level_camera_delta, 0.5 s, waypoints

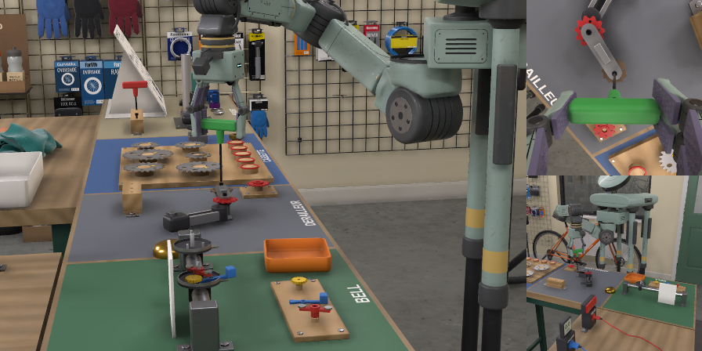R -86 295 1632, 0 100 0, -92 0 40, 73. Base. Camera 452, 0 23 97, 100 1 0

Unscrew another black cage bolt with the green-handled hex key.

R499500500500638500490 B500500500
